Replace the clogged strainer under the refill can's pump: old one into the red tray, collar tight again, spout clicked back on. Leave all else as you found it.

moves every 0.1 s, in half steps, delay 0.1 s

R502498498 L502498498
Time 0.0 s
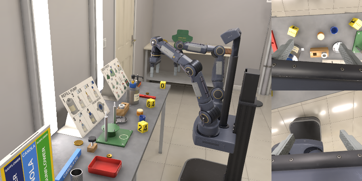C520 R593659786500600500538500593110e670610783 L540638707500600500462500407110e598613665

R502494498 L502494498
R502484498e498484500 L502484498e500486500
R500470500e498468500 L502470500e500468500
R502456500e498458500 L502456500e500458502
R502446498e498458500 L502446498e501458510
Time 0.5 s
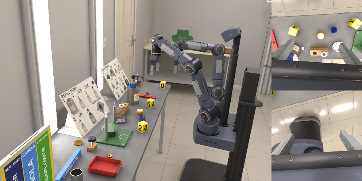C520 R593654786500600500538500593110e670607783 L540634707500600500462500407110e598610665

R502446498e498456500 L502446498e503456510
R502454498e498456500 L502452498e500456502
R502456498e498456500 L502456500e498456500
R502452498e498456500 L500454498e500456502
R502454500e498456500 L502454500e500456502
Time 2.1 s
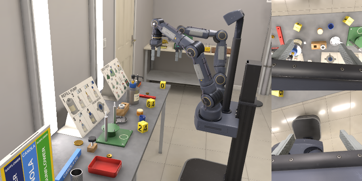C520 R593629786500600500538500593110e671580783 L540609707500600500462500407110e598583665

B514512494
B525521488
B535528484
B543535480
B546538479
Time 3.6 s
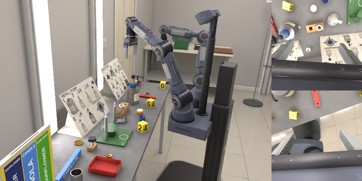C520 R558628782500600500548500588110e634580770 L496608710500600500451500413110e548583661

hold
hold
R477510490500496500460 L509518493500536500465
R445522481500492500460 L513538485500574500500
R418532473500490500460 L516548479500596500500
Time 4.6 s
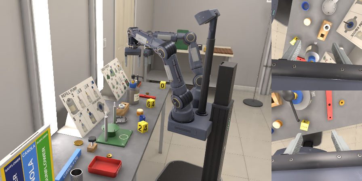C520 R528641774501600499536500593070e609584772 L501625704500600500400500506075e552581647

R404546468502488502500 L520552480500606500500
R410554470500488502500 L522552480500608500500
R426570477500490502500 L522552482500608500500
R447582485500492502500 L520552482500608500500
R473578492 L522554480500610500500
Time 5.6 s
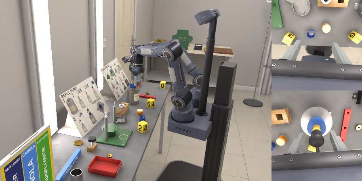C520 R503667766500600500525500597062e580598770 L510653694500600500534500594075e559580635

hold
hold
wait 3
R504496498
L504496500
hold
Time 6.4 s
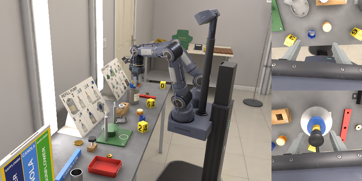C520 R503666766500600500525500597062e581598770 L510653694500600500537500593075e559580634

L502498500
hold
R500500500500500500460
R498500500500500500460
R498500500500500500460
R500498500
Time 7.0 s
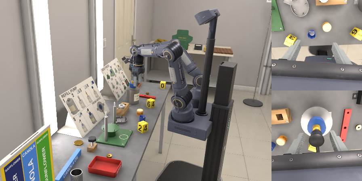C520 R503666766500600500525500597062e580598770 L510653694500600500537500593075e559580634

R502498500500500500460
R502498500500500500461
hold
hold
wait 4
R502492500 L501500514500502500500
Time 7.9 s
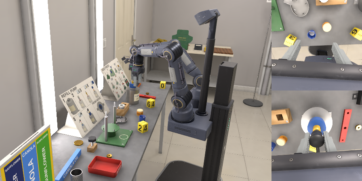C520 R502666766501600500525500597031e580598770 L510653694500600500537500593075e559580634

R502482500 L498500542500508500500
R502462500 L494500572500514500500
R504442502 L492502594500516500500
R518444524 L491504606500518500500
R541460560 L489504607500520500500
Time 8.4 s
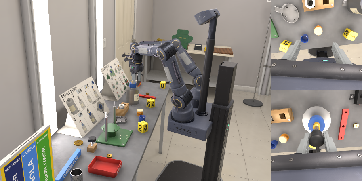C520 R503658766500600500525500597032e581597769 L509654710500600500546500589075e550582643

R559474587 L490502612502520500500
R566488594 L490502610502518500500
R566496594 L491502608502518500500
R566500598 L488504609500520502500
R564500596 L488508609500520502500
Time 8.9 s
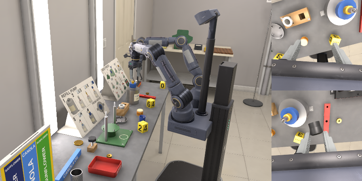C520 R518654789500600500525500597031e594592777 L505655740501600500561500579075e537589665

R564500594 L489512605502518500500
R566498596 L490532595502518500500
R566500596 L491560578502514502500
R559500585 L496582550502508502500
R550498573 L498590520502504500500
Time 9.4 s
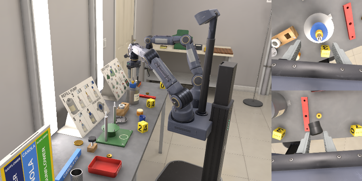C520 R535655815500600499525501597031e606591784 L503664765500600500572500569075e532603690

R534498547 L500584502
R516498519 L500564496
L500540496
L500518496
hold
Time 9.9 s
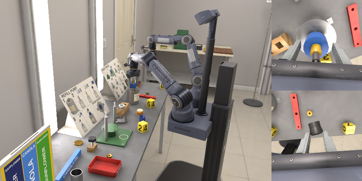C520 R540655823500600500525500597031e609591786 L503682766500600500573500568075e528608693

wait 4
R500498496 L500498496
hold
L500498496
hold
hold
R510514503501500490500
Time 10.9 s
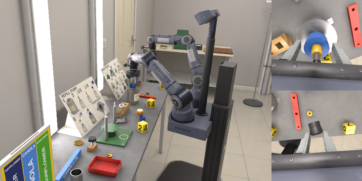C520 R540655823500600500525500597031e609591786 L502682766500600500573500568075e528608693

R521534508500502480500
R529554511500502472500
R537566515501504468500e464532523
R541574516499504464500
R541576518499504464500
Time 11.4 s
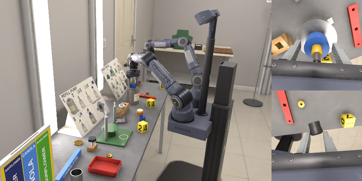C520 R547667826522598499527495596031e603595789 L502682766500600500573500568075e528608693

R537576515499502462500
R535576513501502460500
R531580511501502460500
R528580506499504462500
R522576504499504464500
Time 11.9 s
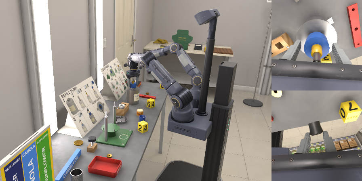C520 R556688831555584498526486596031e589609794 L502682766500600500573500568075e528608693

R516570501501502466500
R510556499501502470500
R506540499500502476500
R504530498501500486500
R500524498
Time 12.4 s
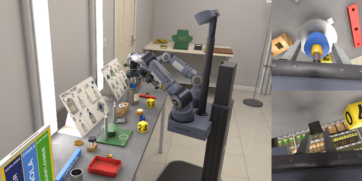C520 R559704831575566495524480595031e575628797 L502682766500600500573500568075e528608693

R496522498500500500500
R494522499
R492522501
R492520499
R494512497
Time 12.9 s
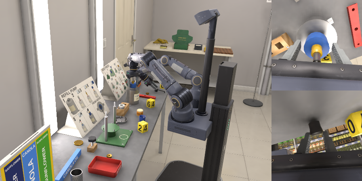C520 R557710832576565495523480595030e572635797 L502682766500600500573500568075e528608693

R498504498
hold
hold
R500500498500500502516
R500498498500500504500
R500500498501500516500
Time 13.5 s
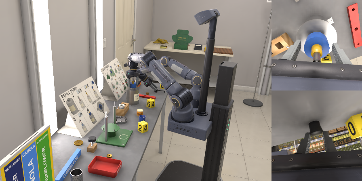C520 R557711832576565495523480595030e571637797 L502682766500600500573500568075e528608693

R500502498503498530500
R500504498503496538500
R500502500502498542500
R498502500500498542500
R498502500501498540500
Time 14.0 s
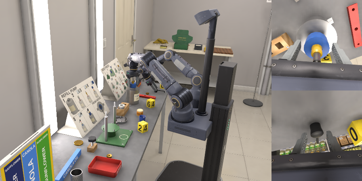C520 R556712832556582498526485595046e581623799 L502682766500600500573500568075e528608693

R498506498503498538500
R500506498503498540500
R500506498503496540500
R500506500501496540500
R498508500501498538500
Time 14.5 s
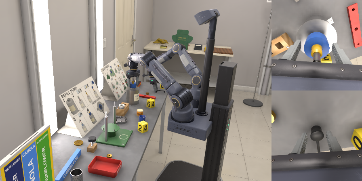C520 R556714832524597501528493596046e597610801 L502682766500600500573500568075e528608693

R500510500501498538500
R498510498501498530500
R500510498502498522500
R498506498
hold
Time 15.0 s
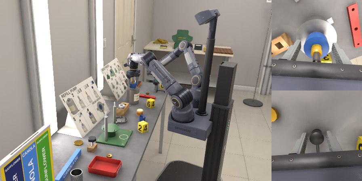C520 R556717832495600502527500596046e609606803 L502682766500600500573500568075e528608693

hold
hold
R502498498500500500460
R502498498500500500460
R500498498500500500460
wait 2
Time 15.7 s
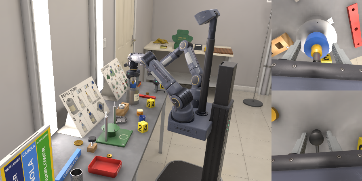C520 R555718832494600502527500596044e610606803 L502682766500600500573500568075e528608693

R502498498500500500463
hold
hold
R500488498
R500470498
R500444496500500498500
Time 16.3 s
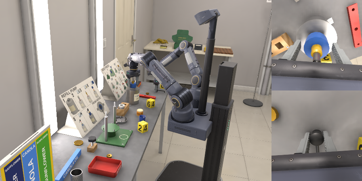C520 R556717833494600502527500596031e610605803 L502682766500600500573500568075e528608693

R500420496
R500402496498500496500e528468476
R500392496
R496388496
R491392491500500498500
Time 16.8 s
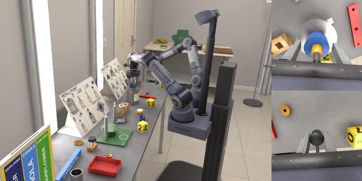C520 R556696832496600501527500596031e616597797 L502682766500600500573500568075e528608693

R483392486498500496500
R473394482498498496500
R464404477
R452408470500496498500
R449420465500496496500
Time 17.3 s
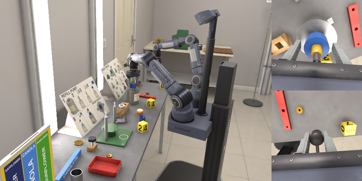C520 R550669829498600500526500597031e617592790 L502682766500600500573500568075e528608693

R453436468
R468456477498498498500
hold
R498494498500500500500
hold
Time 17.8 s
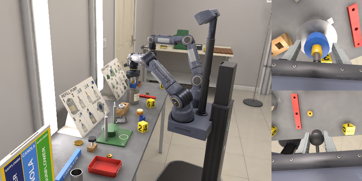C520 R540654823500600499523501597031e611592789 L502682766500600500573500568075e528608693

hold
L500498498500500500460
L500500498500500500460
L500500498500500500460
hold
L500498498500500500460
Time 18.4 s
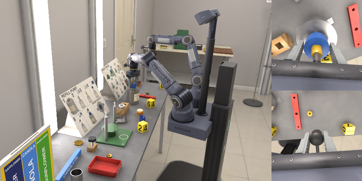C520 R540654823500600500524500597031e611592789 L502682766500600500573500568055e528608693

L502498498500500500490
L502498498500476500490
L502498498500434500490
L502498498500400500500e521488512
L502498498500388500500
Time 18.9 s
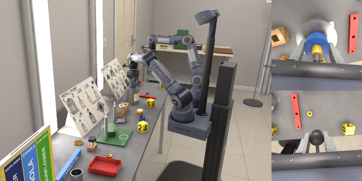C520 R540654823500600500524500597031e611592789 L502682766500600500549500587054e529608693

L502496496500390500500
L500496496500392500500
R502498496 L500496496500390500500
L500496496500390500500
L502496496500390500500
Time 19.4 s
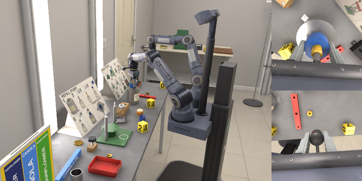C520 R540655823500600500524500597031e611592789 L502682766500600500452500588054e534604696

L502496496500390500500
L502496496500392500500
L503496494498388500500
L503496494500388500500
L503496494500390500500
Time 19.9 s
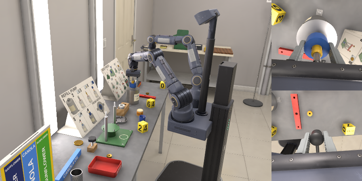C520 R540655823500600500524500597031e611592789 L502681766500600500400500507054e540603699

L503496494498388500500
L505496494500390498500
L505496494500390498500e524500520
L505494494500390498500
L505494494500392498500
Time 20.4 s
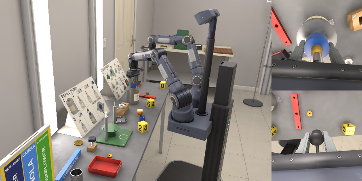C520 R540655823500600500524500597031e611592789 L502681766500600500441500419054e546602703

L505494494500390498500
L504494496500390498500
L504494496500392498500
L504494496500412498500
L504494496500456500500
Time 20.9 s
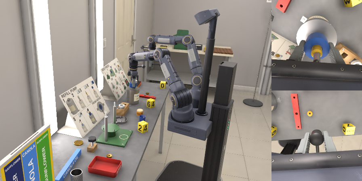C520 R540654823500600500524500597031e611592789 L502681766500600500535500406054e551602708

L504494496500488500500
hold
hold
L502498496500500500500
hold
hold
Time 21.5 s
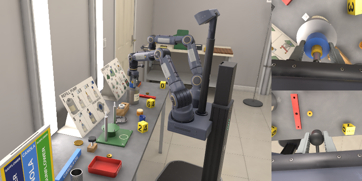C520 R540655823500600500524500597031e611592789 L502681766500600500546500411054e552603708

hold
L500498498500500500500
hold
hold
hold
L500498498500500500512
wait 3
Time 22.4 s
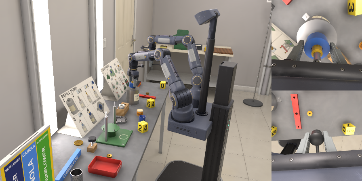C520 R540655823500600500524500597031e611592789 L502681766500600500547500412066e552603709

L502500496500512500500
L504498496500552500500
L504496496500590498500
L502496496500608498500
L500496496502610500500
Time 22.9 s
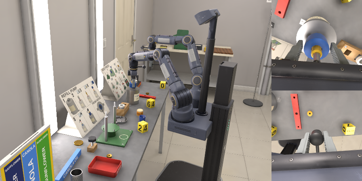C520 R540655823500600500524500597031e611592789 L502681766501600500504500400066e550602707

L500498498502610500500
L502498498500610500500
L502498498500608500500
L500498496500612500500
L500500496500610500500
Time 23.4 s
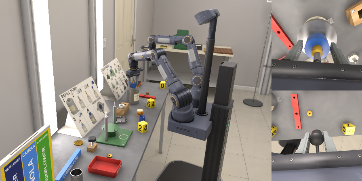C520 R540655823500600500524500597031e611592789 L502681766500600500417500444066e544602702

L500500498500610500500
L500498498500612500500
L502498498502612500500
L502500496502610500500
L500500496500608500500e485506493
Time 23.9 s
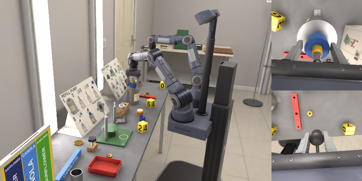C520 R540655823500600500524500597031e611592789 L502681766500600500408500540066e538603699

L500498498500610500500
L502498498500608500500
L500500498500612500500
L500500498500610500500
L500500498502612500500
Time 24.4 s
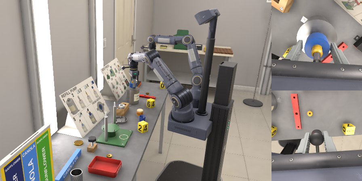C520 R540655823500600500524500597031e611592789 L502681766500600499485501599066e534605696

L500498498502608500500
L502498498500610500500
L502500496500602500500
L500500496500560500500
L500498496500520500500
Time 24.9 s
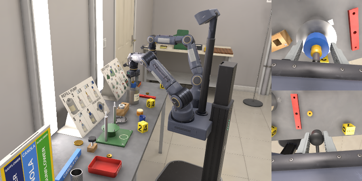C520 R540655823500600500524500597031e611592789 L502681766500600500571500571066e529608693

hold
hold
L500498498502500500460
L500498498502500500460
L500498498500500500460
hold
